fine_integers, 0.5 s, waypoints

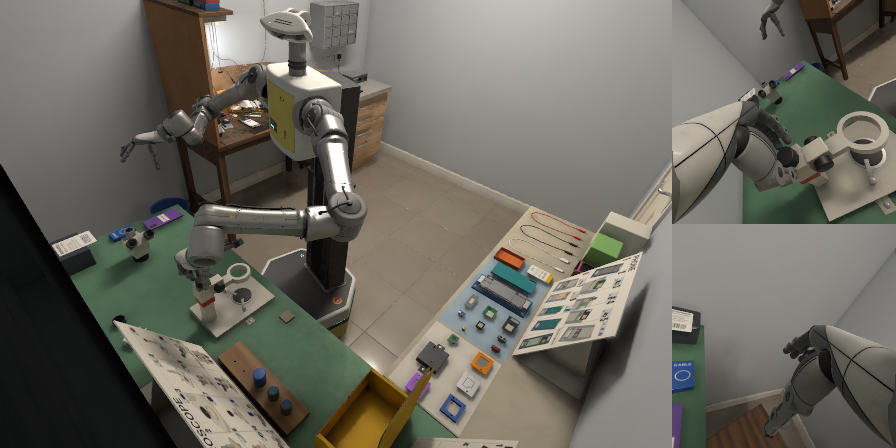R 604 -278 204, 34 -3 -94, 85 -42 32, 104, tips 9 -10 133, 25 112 135, 6 113 135, -11 113 131. L 579 421 185, 0 0 -100, -28 96 0, 36, tips 14 -24 134, 26 -76 135, 6 -77 135, -10 -43 69. Base. Camera 673 1176 956, -46 -64 -62, -84 54 7
60406,-27780,20399,24482,15580,4154,10370,876,-999,13307,2487,11232,13489,649,11274,13533,-1135,11313,13133,57946,42149,18492,-4371,31090,-41,3624,1422,-2384,13365,2590,-7602,13523,613,-7653,13536,-1043,-4317,6932,0,0,0

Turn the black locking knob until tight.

60290,-27744,20481,24471,15572,4160,10370,877,-993,13308,2491,11221,13493,655,11266,13535,-1140,11305,13136,57890,42263,18504,-17297,26218,14,3559,1424,-2495,13459,2590,-7626,13521,714,-7643,13535,-1043,-4317,7132,0,5,5
